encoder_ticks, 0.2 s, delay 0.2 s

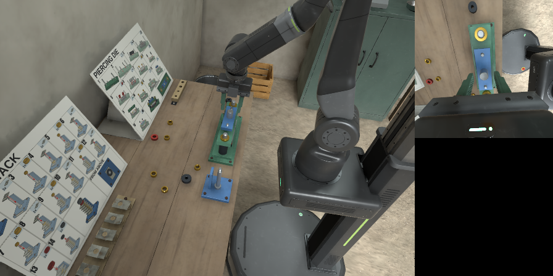R joints 13 21 113 -1 45 -98, 370 -138 152, 1 -1 -100, -100 8 -1, 47. Torso joints 465. Base. Camera 381 665 775, 6 -71 -70, -99 -14 6
2191,2291,3339,2041,2556,936,47,465,0,0,2048

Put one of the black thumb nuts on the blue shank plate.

2306,2314,3265,2043,2613,819,38,465,0,0,2048
